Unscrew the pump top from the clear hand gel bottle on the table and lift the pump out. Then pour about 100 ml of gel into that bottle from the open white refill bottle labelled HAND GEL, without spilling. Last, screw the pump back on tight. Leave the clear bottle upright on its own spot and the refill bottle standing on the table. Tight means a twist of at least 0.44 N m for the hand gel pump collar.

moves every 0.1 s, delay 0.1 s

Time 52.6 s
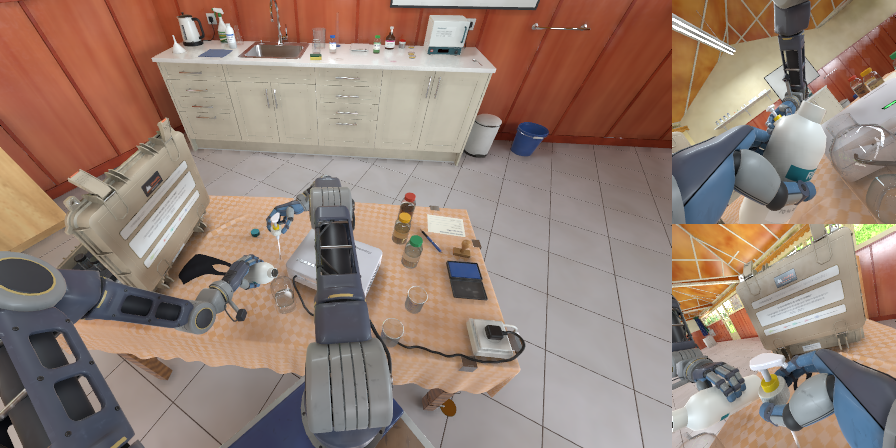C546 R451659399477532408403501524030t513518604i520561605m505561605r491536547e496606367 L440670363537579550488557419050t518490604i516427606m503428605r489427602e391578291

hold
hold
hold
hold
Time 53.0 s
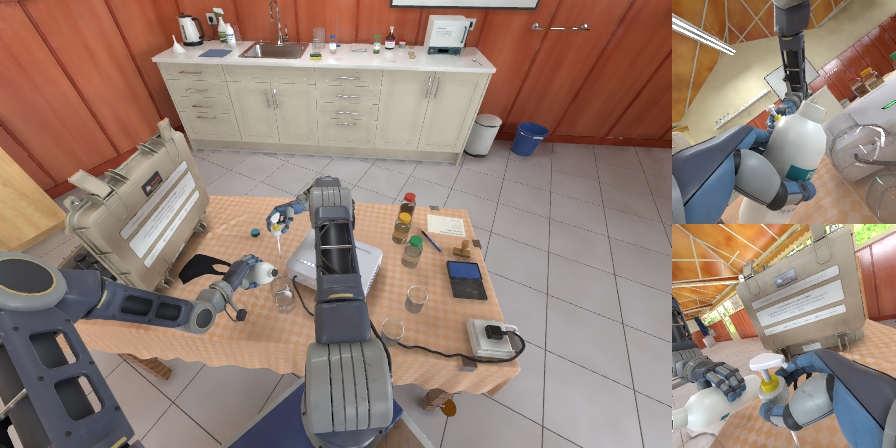C546 R451659399477532408403501524030t513518604i520561605m505561605r491536547e496606367 L440670363537579550488557419050t518490604i516427606m503428605r489427602e391578291

hold
hold
hold
hold
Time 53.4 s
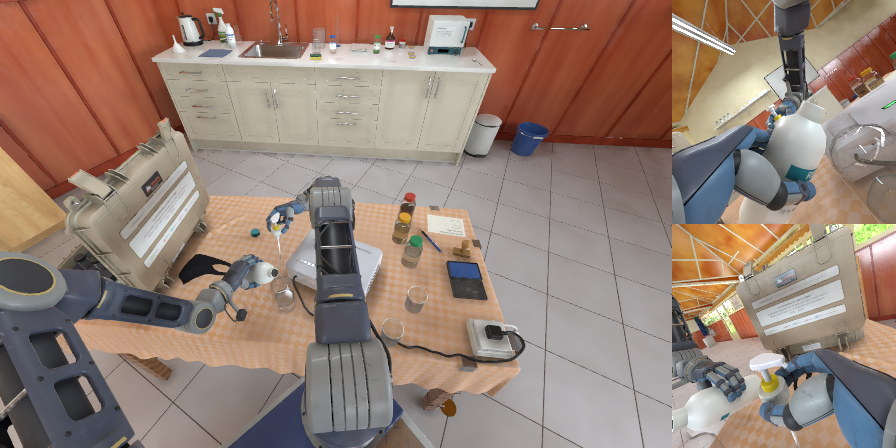C546 R451659399477532408403501524030t513518604i520561605m505561605r491536547e496606367 L440670363537579550488557419050t518490604i516427606m503428605r489427602e391578291

L500499499500500498500
L500499499499500495500
L500500499497500492500
L501502499496500489500
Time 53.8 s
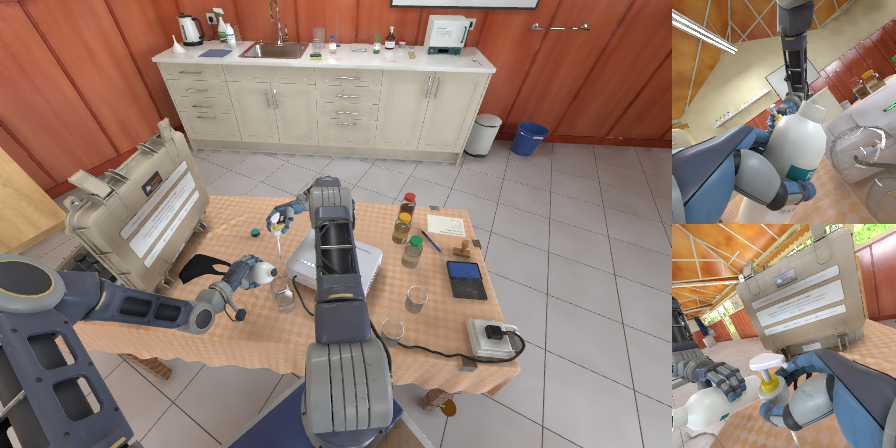C546 R451659399477532408403501524030t513518604i520561605m505561605r491536547e496606367 L440670363539578549490557418050t518490604i516427606m503428605r489427602e389579290

L500503499495500485500
L499504499495500483500
L498504499495500483500
L498505499494501483500
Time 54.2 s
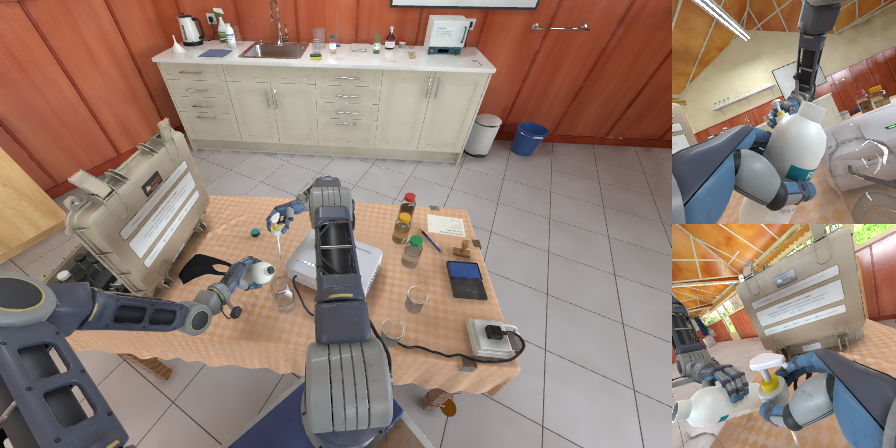C546 R451659399477532408403501524030t513518604i520561605m505561605r491536547e496606367 L441672363556571544502552415050t518490604i516427606m503428605r489427602e384586287

L498505500494500483500
L497506501495499483500
L497505502496497484500
L496504504497495485500
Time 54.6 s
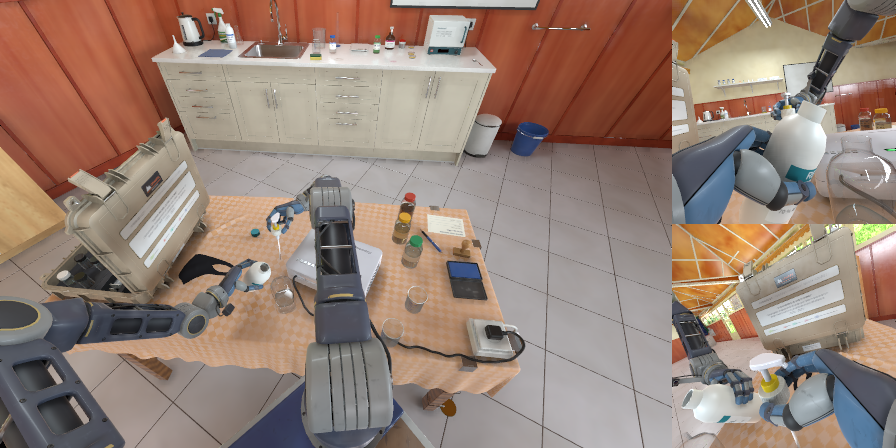C546 R451659399477533408403501524030t513518604i520561605m505561605r491536547e496606367 L440674364573557538514542410050t518490604i516427606m503427605r489427602e379597284

L496503510498491486500
L494503516499488487500
L492503523499487489500
L491502530499486489500
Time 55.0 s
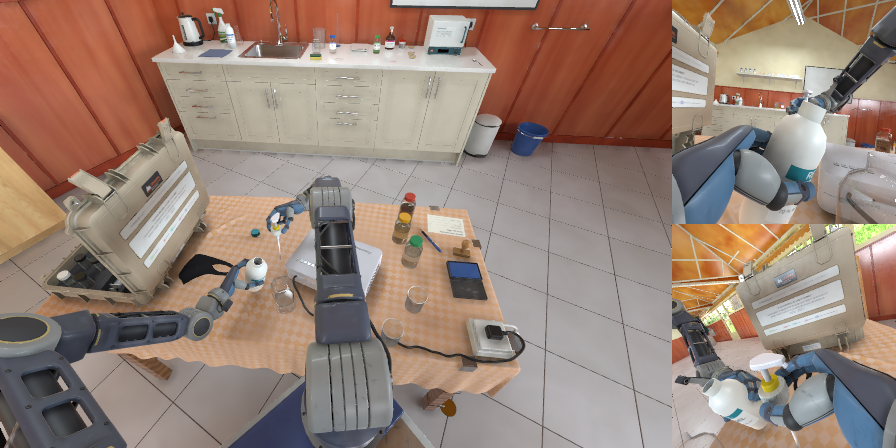C546 R451659399477533408403501524030t513518604i520561605m505561605r491536547e496606367 L438676369578541546534534412050t518490604i516427606m503427605r489427602e377607283

L490502534499485489500
L489503536500485489500
L489504535500485489500
L490505532499486490500
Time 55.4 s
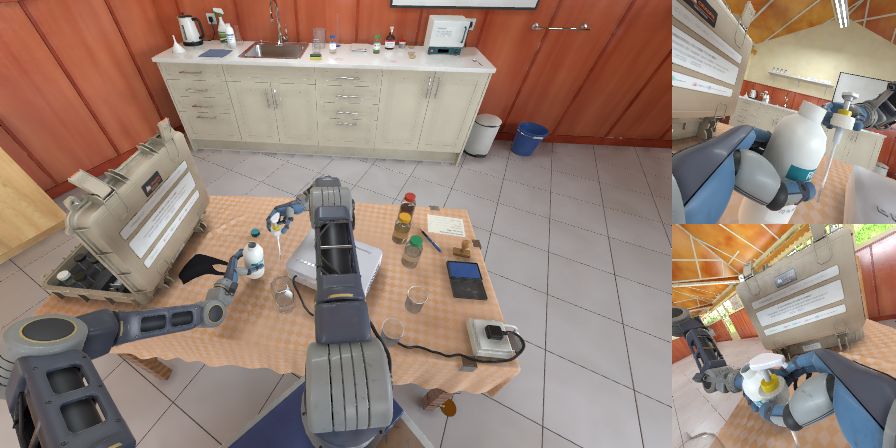C546 R451659399477533408403501524030t513518604i520561605m505561605r491536547e496606367 L433677384573529563557525422050t518490604i516427606m503427605r489427602e380616287

L492507527499489492500
L494508521500491494500
L496509513500494496500
L498510507
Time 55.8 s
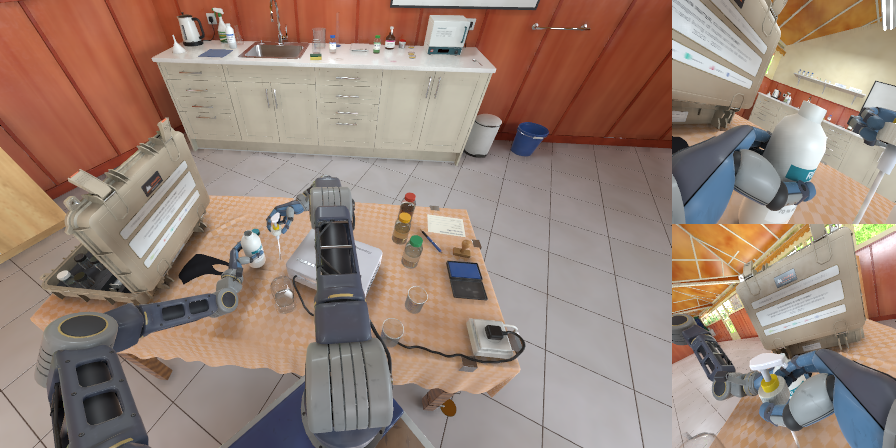C546 R451659399477533408403501524030t513518604i520561605m505561605r491536547e496606367 L429680397564520574573516433050t518490604i516427606m503427605r489427602e386625293

L499508504
L500506501
L500503499
L501502499t501456484i500522498m501519497r500506500
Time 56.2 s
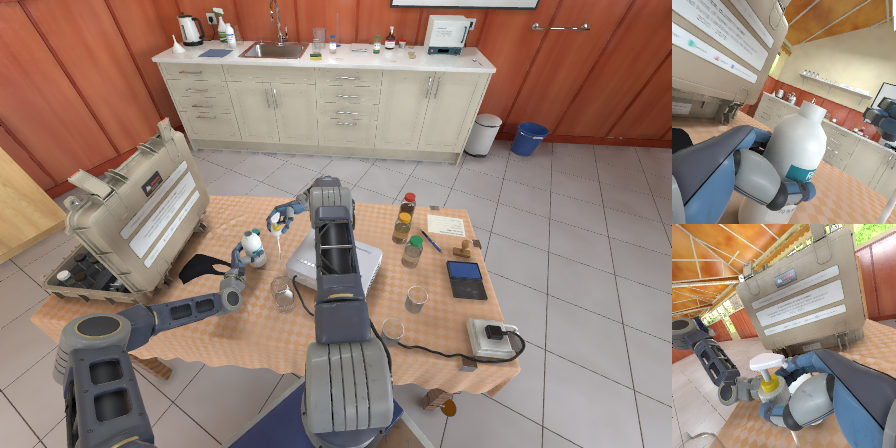C546 R451659399477533408403501524030t513518604i520561605m505561605r491536547e496606367 L428685399562519576574515435050t518490604i516427606m503427605r489427602e388629294

Lt500484498i500508500m500507500r500502500
Lt500501500i500499500m500499500r500499500
Lt500503500i500497501m500497500r500497500
Lt500504500i500496501m500495500r500495500
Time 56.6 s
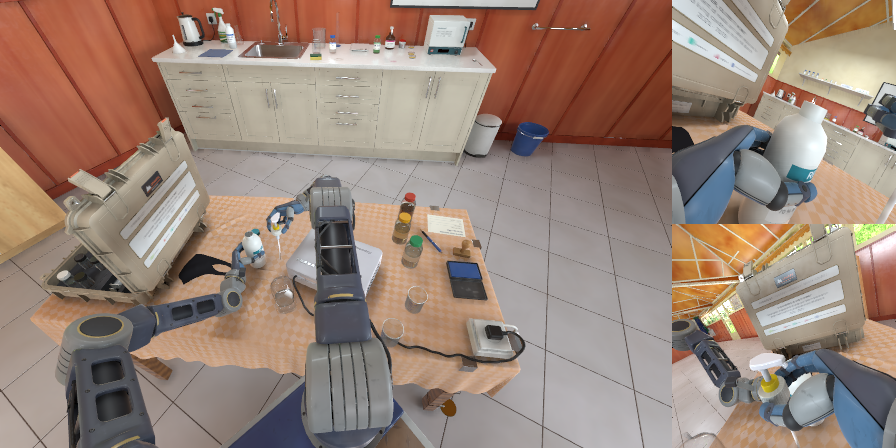C546 R451659399477532408403501524030t513518604i520561605m505561605r491536547e496606367 L428685400562519576574515435053t518492605i516425606m503427606r489426602e388629294

Lt497519498i501487498m500484499r500484500
Lt496522497i502487497r500486500
Lt496514498i502488496m500491499
Lt498503499i501497499
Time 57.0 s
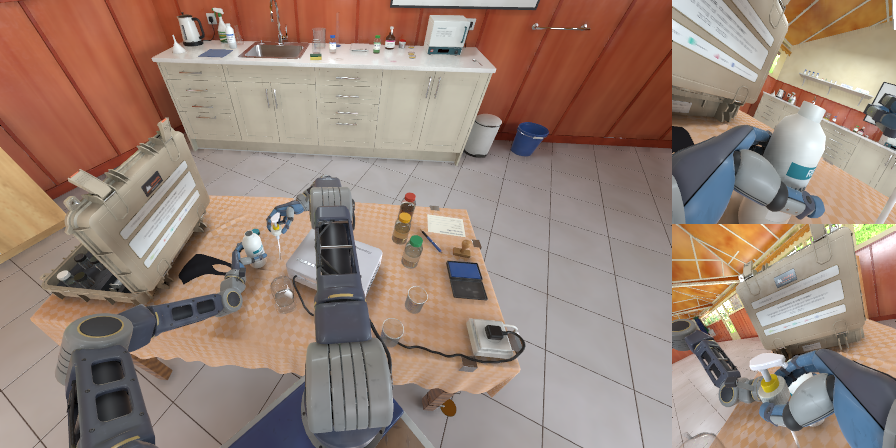C546 R451659399477532408403501524030t513518604i520561605m505561605r491536547e496606367 L428685399563519576574515435080t516508604i517412605m503413605r489412603e388629294

Lt499498501i500501501
L500499499
Lt499499500i500502501
hold
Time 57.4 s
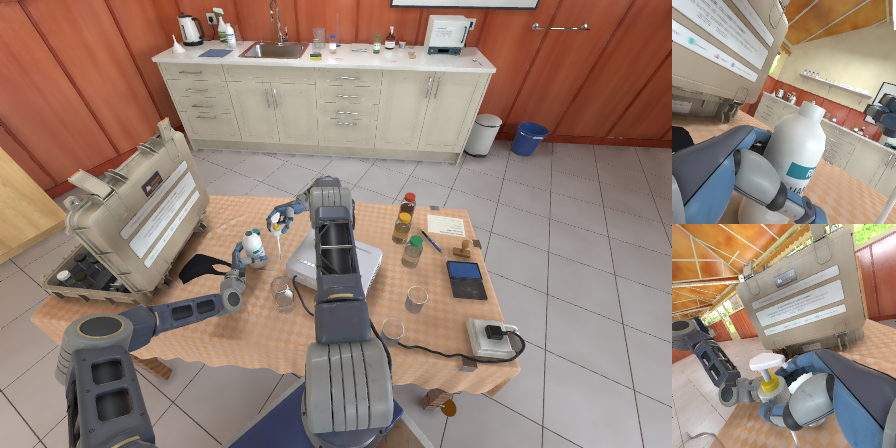C546 R451659399477532408403501524030t513518604i520561605m505561605r491536547e496606367 L428685399563519576574515435080t513511603i518410604m503410605r489410602e388629294

hold
hold
L500499499
hold
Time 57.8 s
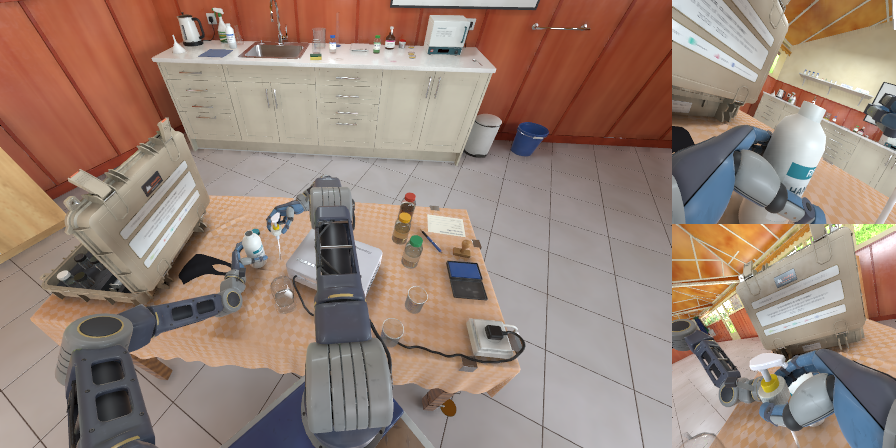C546 R451659399477532408403501524030t513518604i520561605m505561605r491536547e496606367 L428686399563519576574515435080t513511603i518411604m503410605r489410602e388629294

hold
hold
hold
hold
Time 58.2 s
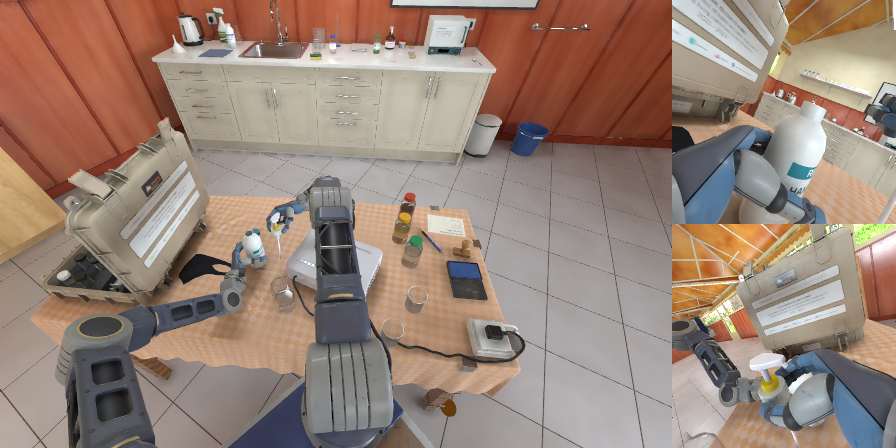C546 R451659399477532408403501524030t513518604i520561605m505561605r491536547e496606367 L428686399563519576574515435080t513511603i518411604m503410605r489410602e388629294

hold
L500498499
hold
hold
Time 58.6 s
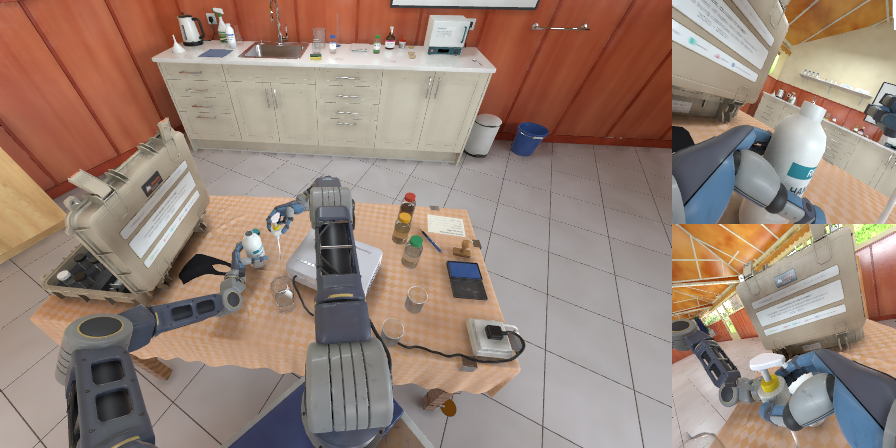C546 R451659399477532408403501524030t513518604i520561605m505561605r491536547e496606367 L428685399563519576574515435080t513511603i518411604m503410605r489410602e388629294

hold
hold
L497498495
L493498488
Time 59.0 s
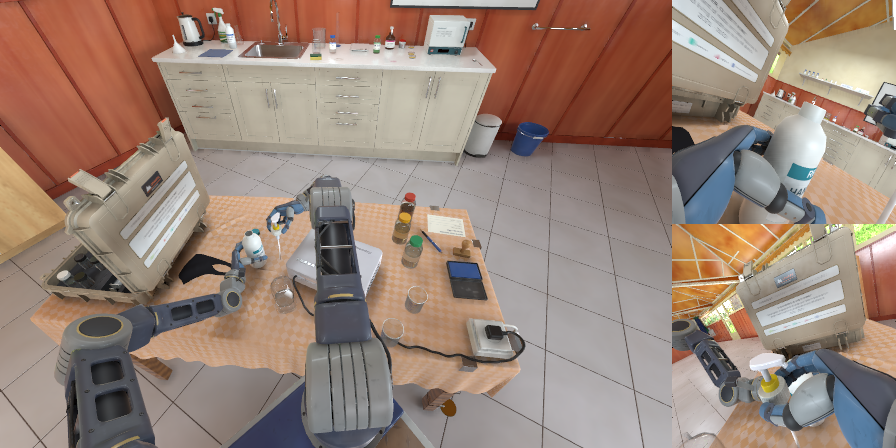C546 R451659399477532408403501524030t513518604i520561605m505561605r491536547e496606367 L428685399562519576574515435080t513511603i518411604m503410605r489410602e388629294

L489499477
L487499467
L490498459500500499500
L497497453
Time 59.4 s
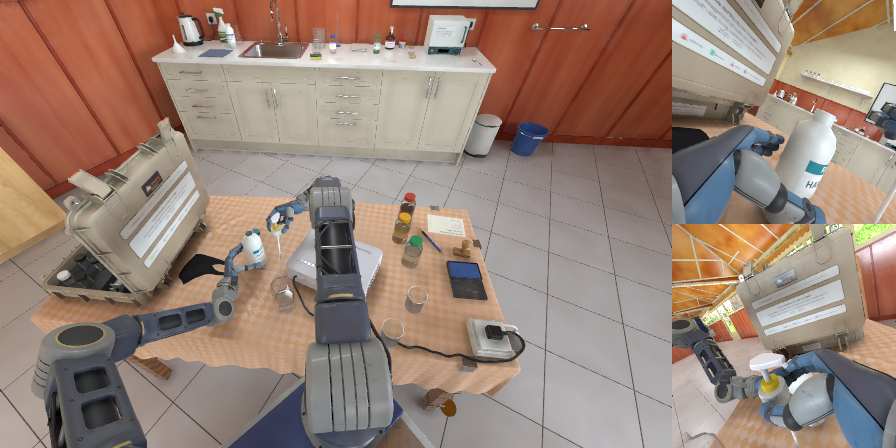C546 R451659399477532408403501524030t513518604i520561605m505561605r491536547e496606367 L424685390562520576574515435080t513511603i518411604m503410605r489410602e382627288

L507497451500501498500
L516496452500503496500
L523496454500503495500
L527496456499503495500
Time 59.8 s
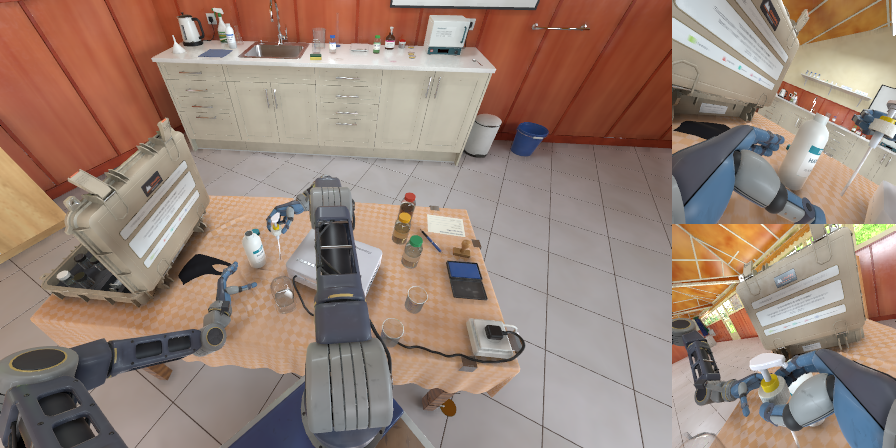C546 R451659399477532408403501524030t513518604i520561605m505561605r491536547e496606367 L426684369564518575574511434080t513511603i518411604m503410605r489410602e374625276

L529496459499503495500
Rt500507499r501500501 L528496463499504495500
L526496471499504495500
L523497479499503495500
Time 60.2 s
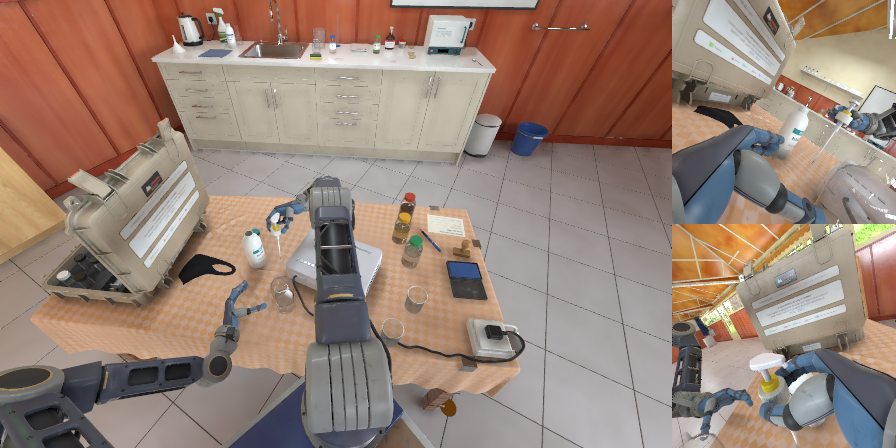C545 R453655401475532409404501527030t513518604i520561605m505561605r491536547e497602368 L439678354570514570570505429080t513511603i518411604m503410605r489410602e370623274

L516498488500502496500
L510498494
hold
hold
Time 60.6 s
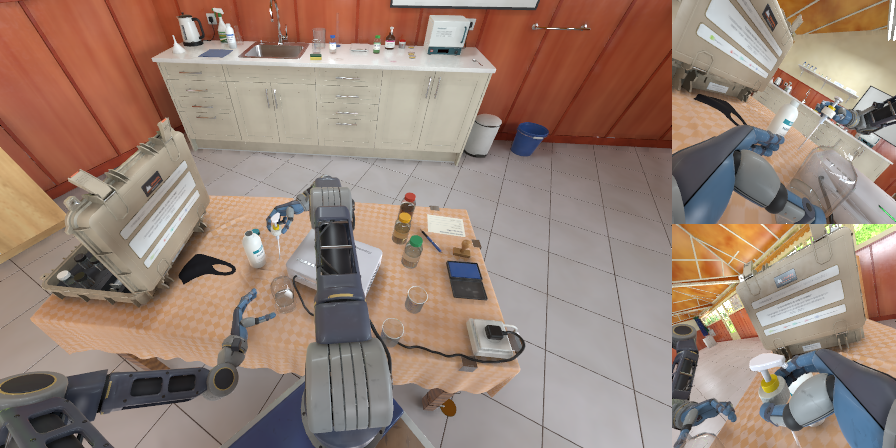C545 R453655401475532409404501527030t512518604i520561605m505561605r492536548e497602368 L446677348573510567568501426080t513511603i518411604m503410605r489410602e370627274

hold
hold
hold
hold
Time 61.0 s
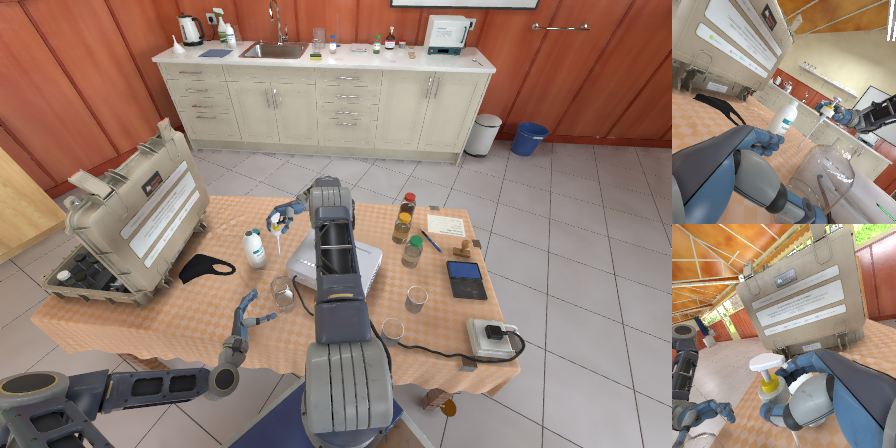C545 R453655401475532409404501527030t512518604i520561605m505561605r492536548e497602368 L446677348573510567568500426080t513511603i518411604m503410605r489410602e370627274

hold
hold
hold
hold
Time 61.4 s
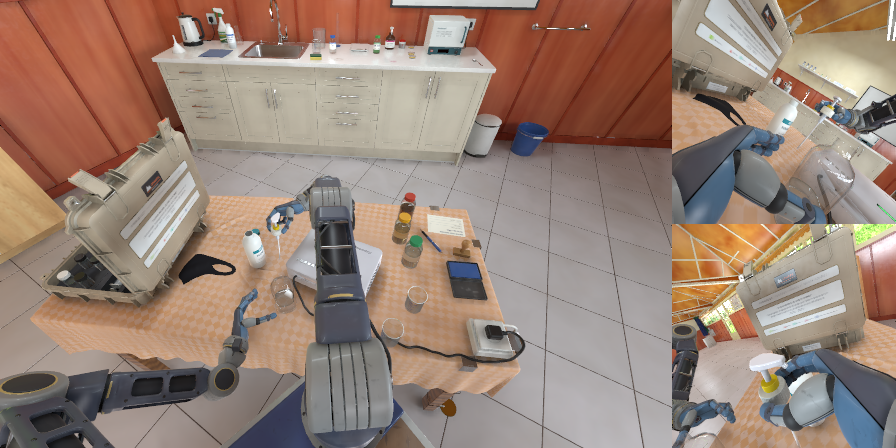C545 R453655401475532409404501527030t512518604i520561605m505561605r492536548e497602368 L446677348573510567568500426080t513511603i518411604m503410605r489410602e370627274

hold
hold
hold
hold
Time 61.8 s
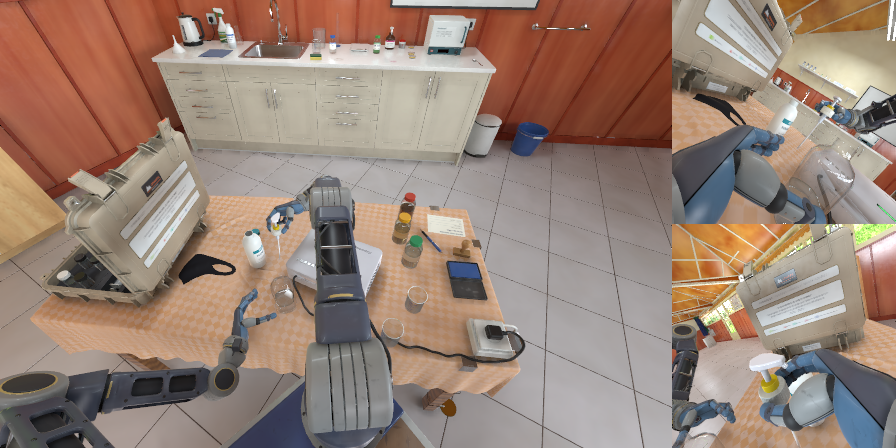C545 R453655401475532409404501527030t512518604i520561605m505561605r492536548e497602368 L446677348573510567568500426080t513511603i518411604m503410605r489410602e370627274

hold
hold
hold
hold
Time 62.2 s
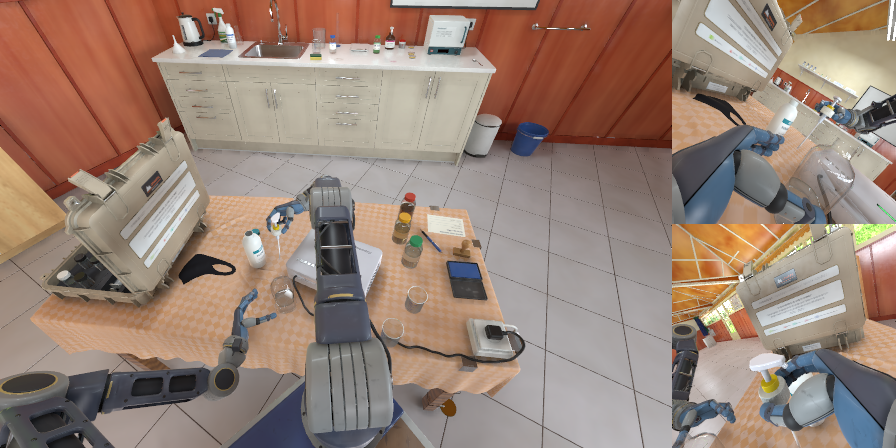C545 R453655401475532409404501527030t512518604i520561605m505561605r492536548e497602368 L446677348573510567568500426080t513511603i518411604m503410605r489410602e370627274

hold
hold
hold
hold
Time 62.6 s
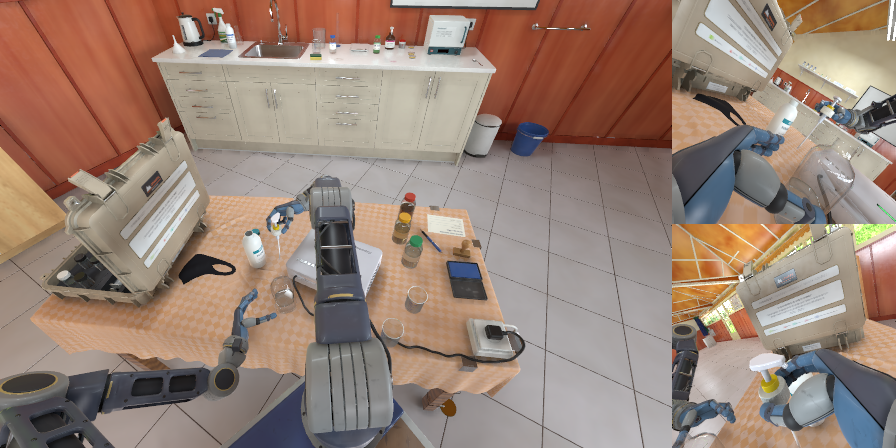C545 R453655401475532409404501527030t512518604i520561605m505561605r492536548e497602368 L446677348573510567568500426080t513511603i518411604m503410605r489410602e370627274

hold
hold
hold
hold
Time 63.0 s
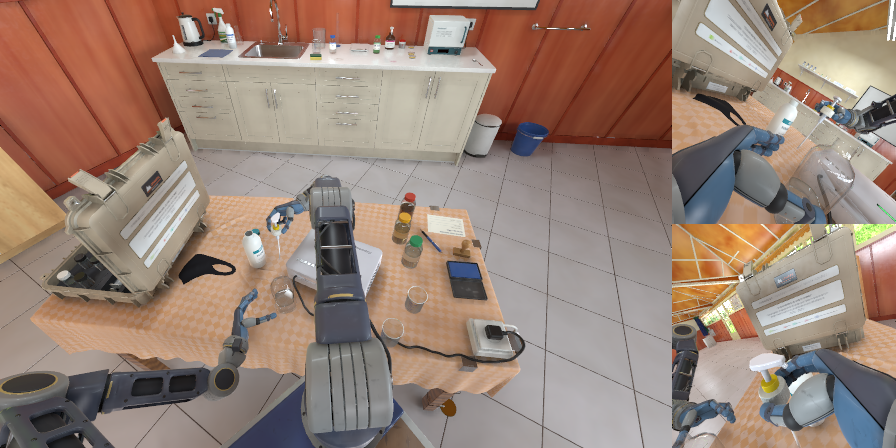C545 R453655401475532409404501527030t512518604i520561605m505561605r492536548e497602368 L446677348573510567568500426080t513511603i518411604m503410605r489410602e370627274

hold
hold
hold
hold
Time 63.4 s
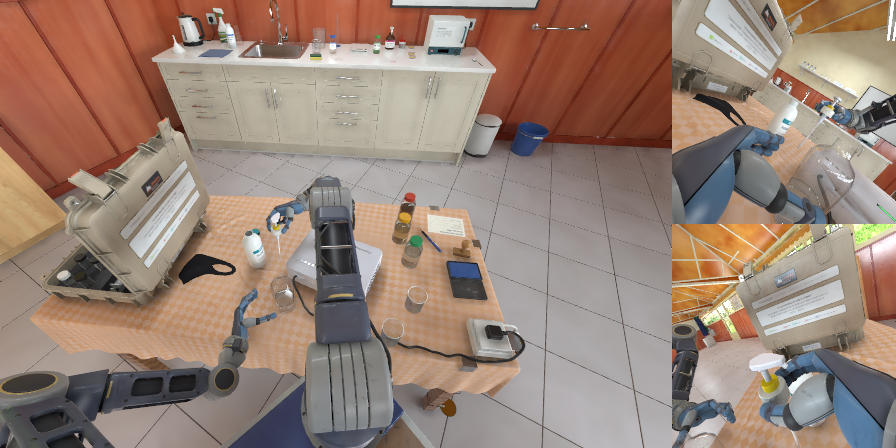C545 R453655401475532409404501527030t512518604i520561605m505561605r492536548e497602368 L446677348573510567568500426080t513511603i518411604m503410605r489410602e370627274

hold
R501493498 L505500503
R501486495 L510501508
R502477489501500500500 L517502515
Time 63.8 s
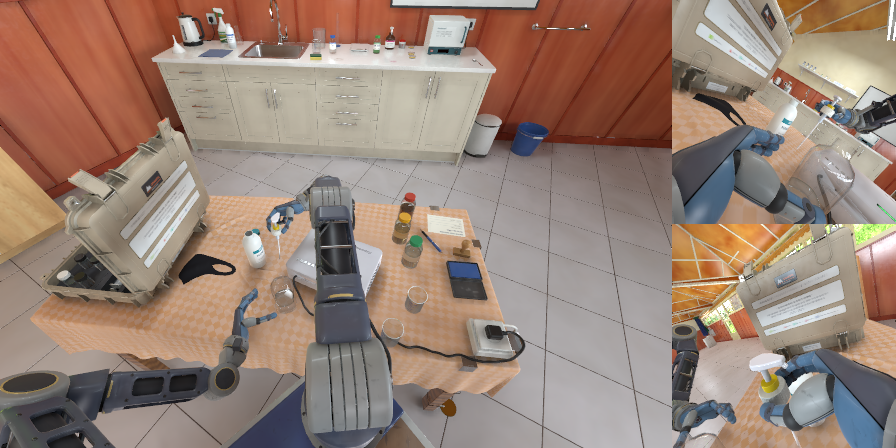C545 R453654401475532409404501527030t512518604i520561605m505561605r492536548e497601368 L447678348573510567568500426080t513511603i518411604m503410605r489410602e370627274

R504469483 L521503519
R506463475501500499500e499445488 L521502518
R507462468e498441482 L518501516t500496501i500504501m500504500r500504500
R508464462 L513500511
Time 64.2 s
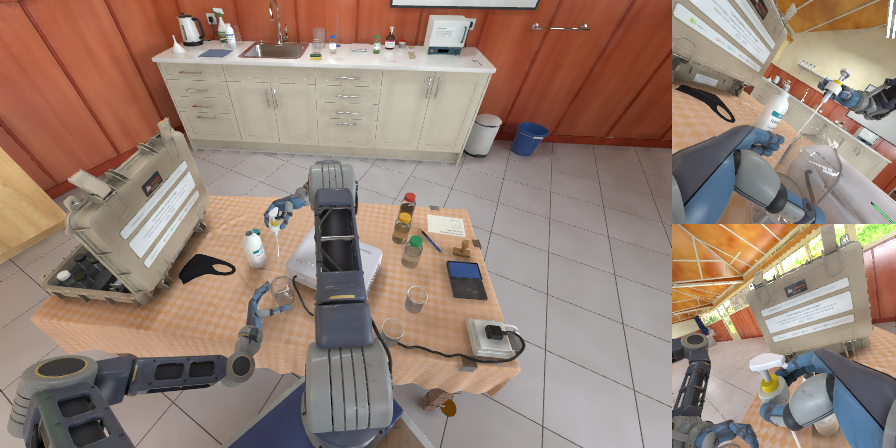C546 R453646392477534409403501525030t512518604i520561605m505561605r492536548e497586364 L455683354572510569569500428080t513511603i518411604m503410605r489410602e378636278

R509468459501499499500 L508499506t500491502i500504501m500506501r500505500
R510473457 L504499503t500491501i500506500m500506500r500505500
R510480457500500498500 Lm500505500r500505500
R508487462 L500500499t500495500i500504500m500505500r500505500
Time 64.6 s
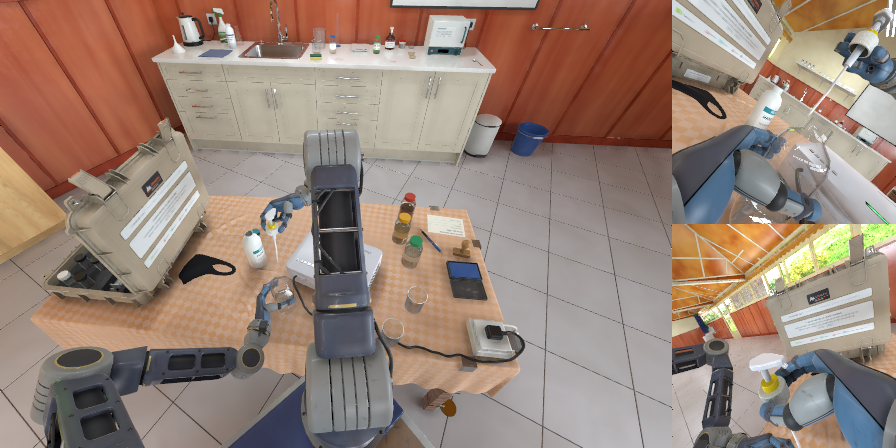C545 R457628376475535410404502527030t512518604i520561605m505561605r492536548e498558354 L459679360573510567568501426073t513503605i518417606m503417605r489416602e379633286

R507493469t502507499 Lt499502500i500505500m500505500r500505500
R505498480 L500501499t499502500i500505500m500505500r500505500
R503500489 Li500505500m500505500r500505500
R501500494 Li500499500m500505500r500505500
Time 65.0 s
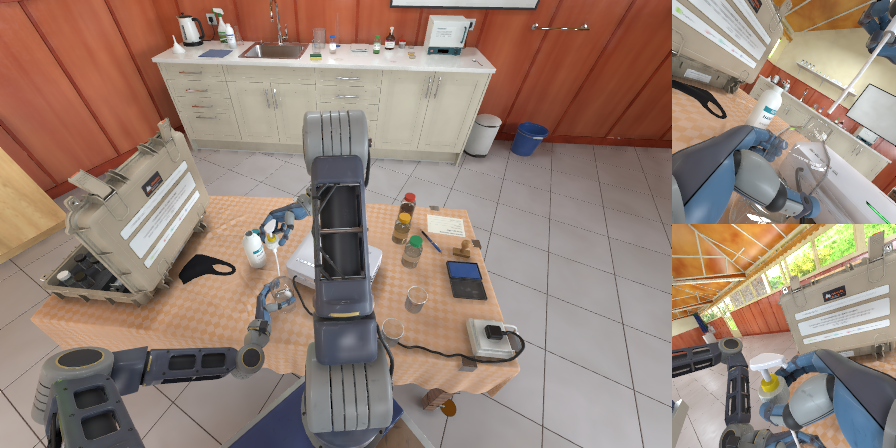C545 R460625363475535410404503527030t513518604i520561605m505561605r492536548e499548347 L459680360573510567568501426066t513502604i518423605m503423605r489422602e379634286

L501500499m500505500r500499500
L501501499t500488501i500506500m500502500r500501500
Lt501466498i499519499m500507499r500504500
L500501499t503448489i499529496m500514498r500507500
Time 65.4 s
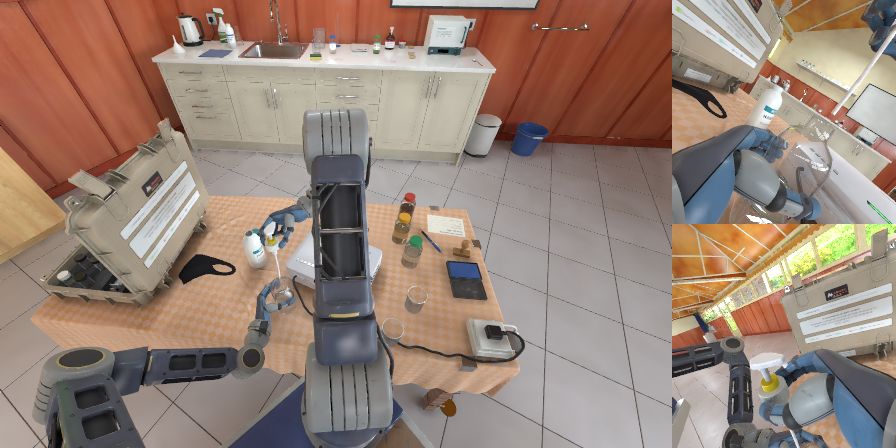C545 R460625362476535410404503527030t513518604i520561605m505561605r492536548e499548347 L459680360573510567568501426064t513502604i518425605m503426605r489424602e380634286

Lt503446485i499530494m500517497r501509500
L500501499t503447483i499532493m500519496
R501499499501500500500t500507499
Lr500509500
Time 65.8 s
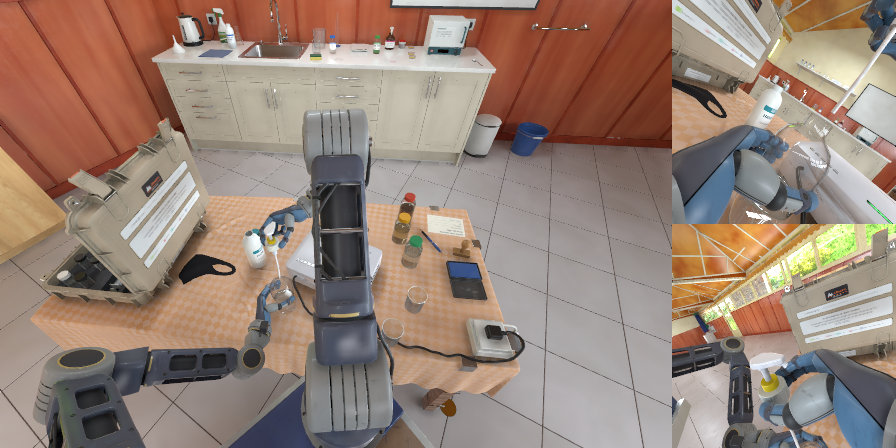C545 R460625362476535410404503527030t513518604i520561605m505561605r492536548e499548347 L459680360573510567568501426058t514497605i517427605m503426605r490425602e380634286

hold
hold
R500499499
hold
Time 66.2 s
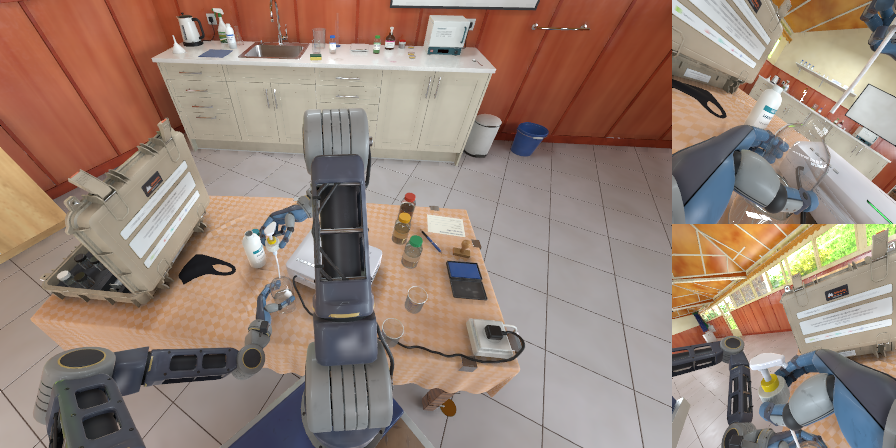C545 R460625362476536410404503527030t513518605i520561605m505561605r492536548e499548347 L459680360573510567568501426058t514497604i517427605m503426605r489425602e380634286

hold
R500500500 Lt501448484
R500502500
R499506499500499500500
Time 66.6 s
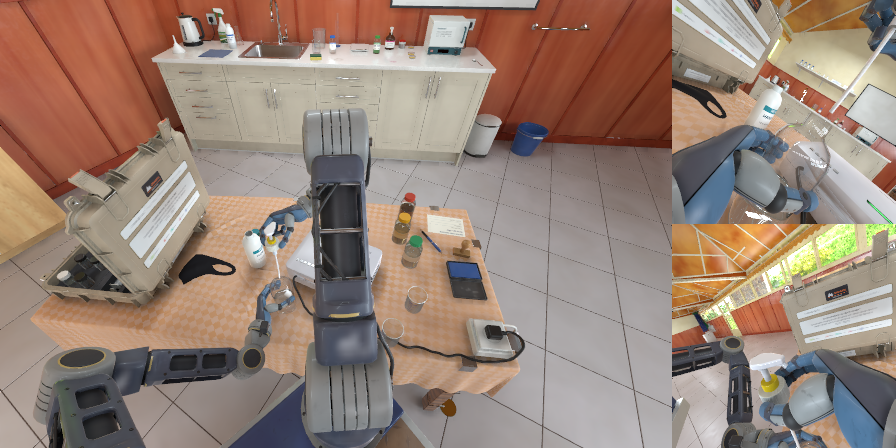C545 R460625362476536410404503527030t513518605i520561605m505561605r492536548e499548347 L459680360573510567568501426058t514497604i517427605m503426605r489425602e380634286

R498509499500498500500
R498512499500496500500
R498515498500493501500
R498517498500488501500
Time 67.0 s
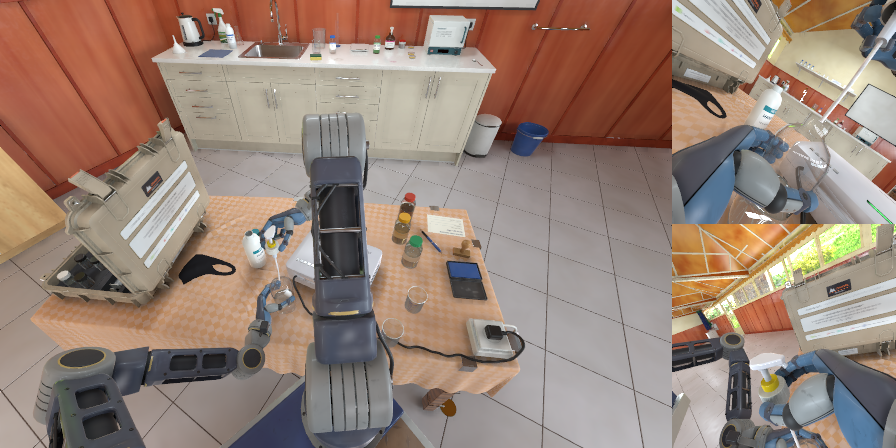C545 R459629362479536409403503524030t513518605i520561605m505561605r492536548e498551350 L460680360573510567568501426058t514497604i517427605m503426605r489425602e380634286

R497518497501485500500
R496518496501484500500
R497518496500483500500
R497518497500482499500
